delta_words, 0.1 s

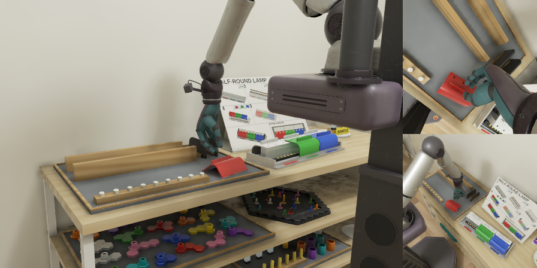R 49 290 1120, 43 79 -44, -55 62 56, 16, tips 15 31 124, 24 62 126, 6 62 126, -10 40 66, -22 39 60. Base. Camera 369, 0 22 98, 100 -1 0

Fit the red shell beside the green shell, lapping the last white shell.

R right 3 down 17 near 5 ccw 1 open 1t500499500i500500500m500500500r500500499l500500500
